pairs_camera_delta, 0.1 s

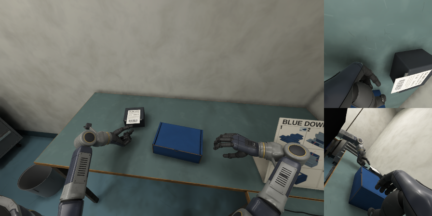R 261 191 589, -54 45 72, -74 -66 -14, 45, tips 15 17 125, 21 76 126, 4 76 125, -12 77 121, -27 79 109. L -170 116 732, 73 -45 51, 0 -75 -66, 11, tips 15 -29 125, 15 -65 125, 6 -44 75, -10 -40 66, -21 -39 60. Base. Camera 645, 0 -75 -66

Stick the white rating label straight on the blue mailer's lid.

R: position x=+0 y=+0 z=+0 grip=-1 thumb thumb_x=+0 thumb_y=+0 thumb_z=+0 index index_x=+0 index_y=+0 index_z=+0 middle middle_x=+0 middle_y=-1 middle_z=+0 ring ring_x=+0 ring_y=+0 ring_z=+0 little little_x=+0 little_y=+0 little_z=+0 | L: position x=+0 y=-4 z=+6 rotation rx=+0.1 ry=+0.0 rz=+0.2 grip=+1 thumb thumb_x=+0 thumb_y=+0 thumb_z=+0 index index_x=-1 index_y=-1 index_z=+0 middle middle_x=+0 middle_y=+0 middle_z=+0 little little_x=+0 little_y=+0 little_z=+0 | base forward=+0 left=+0 turn_left=+0.0
